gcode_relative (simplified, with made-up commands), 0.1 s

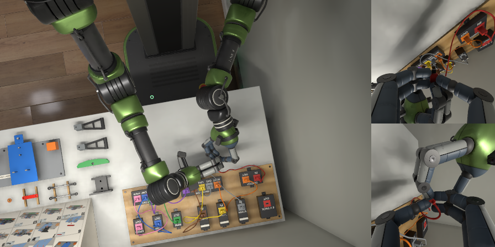R 509 90 130, -23 93 -27, -4 27 96, 0, tips 0 -12 130, 12 7 131, -12 3 130. L 502 83 121, 64 -24 -73, 64 70 33, 8, tips 0 14 128, 12 -12 130, -12 -11 130. Base. Camera 461 -22 1401, -7 2 -100, 18 98 0

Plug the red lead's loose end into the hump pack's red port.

T1 G91 G1 X0.0 Y0.0 Z0.0 A0.0 B0.0 C0.0 S0.0
T1 M100 (thumb) 0.0 6.0 -8.5
T1 M100 (index) 0.0 -5.6 -5.3
T1 M100 (middle) 0.0 -5.3 -5.7
T2 G91 G1 X0.0 Y0.0 Z0.0 A0.0 B0.0 C0.0 S0.0
